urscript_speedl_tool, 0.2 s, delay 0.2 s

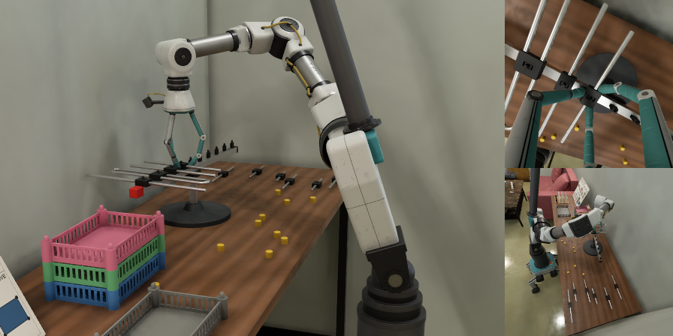R -195 433 1769, 0 100 0, 43 0 90, 28, tips 0 -12 198, 20 13 199, -21 13 199. Base. Camera 597, 0 24 97, 100 0 0

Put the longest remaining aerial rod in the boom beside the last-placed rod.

speedl(in_tool([0.000, 0.000, 0.000, 0.00, 0.00, 0.00]), a=5)
rq_move(237)
set_thumb([0.000, -0.019, 0.007])
set_index([0.024, 0.012, 0.010])
set_middle([-0.025, 0.016, 0.010])
set_base([0.000, 0.000, 0.00])
